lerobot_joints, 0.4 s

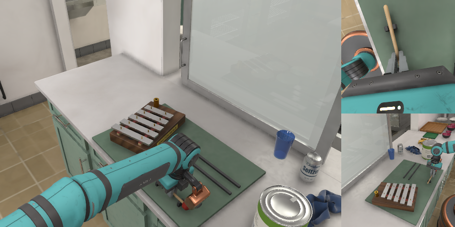R joints -6 -22 130 11 69 97, 423 76 33, 2 19 -98, 100 -9 1, 7. Camera -77 -397 865, 58 56 -59, 70 -71 1
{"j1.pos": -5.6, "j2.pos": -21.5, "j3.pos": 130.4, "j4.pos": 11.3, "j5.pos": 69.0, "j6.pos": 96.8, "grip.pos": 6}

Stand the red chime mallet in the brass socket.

{"j1.pos": -10.8, "j2.pos": -21.2, "j3.pos": 125.4, "j4.pos": 5.1, "j5.pos": 72.6, "j6.pos": 102.4, "grip.pos": 0}
